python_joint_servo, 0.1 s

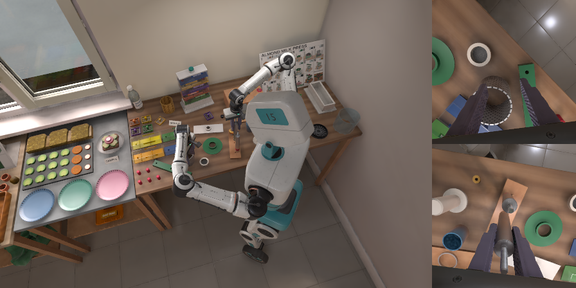R joints -34 135 52 126 -56 76 -70, 335 -195 198, 0 0 -100, 73 69 0, 26. L joints 106 16 -104 80 107 -84 66, 504 58 128, 0 0 -100, -10 100 0, 57. Torso joints 390. Base. Camera -25 606 1391, 29 -46 -84, -89 -46 -5
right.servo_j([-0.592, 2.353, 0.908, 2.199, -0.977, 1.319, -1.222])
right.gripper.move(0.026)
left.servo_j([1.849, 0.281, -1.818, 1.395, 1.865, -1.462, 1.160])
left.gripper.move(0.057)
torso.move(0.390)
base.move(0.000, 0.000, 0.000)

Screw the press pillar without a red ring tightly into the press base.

right.servo_j([-0.537, 2.306, 0.926, 2.090, -0.923, 1.457, -1.378])
right.gripper.move(0.019)
left.servo_j([1.849, 0.281, -1.818, 1.395, 1.865, -1.463, 1.161])
base.move(0.000, 0.000, 0.001)
